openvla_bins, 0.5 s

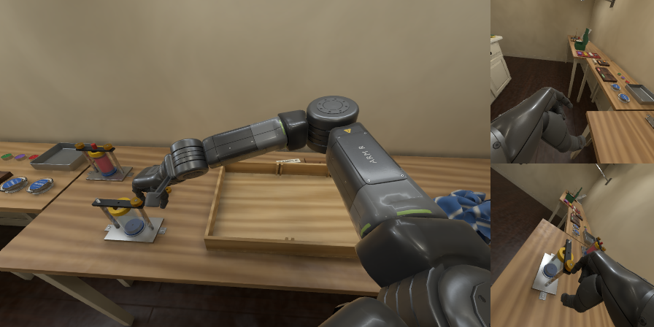R -256 105 528, -19 71 67, -94 -33 9, 27, tips 15 19 125, 15 80 126, 6 43 74, -10 40 66, -22 39 59. L -593 207 282, -10 10 99, 99 -10 11, 40, tips 15 -8 124, 15 -84 125, 6 -43 74, -10 -40 66, -21 -39 59. Base. Head -27 39. Camera 577, 0 -77 -64

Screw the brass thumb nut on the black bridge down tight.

94 120 128 120 148 106 70 128 128 128 128 120 128 128 128 128 128 128 128 128 128 128 128 128 128 128 128 128 109 128 128 128 128 128 128 128 128 128 128 128 128 128 128 128 128 128 128 128 128
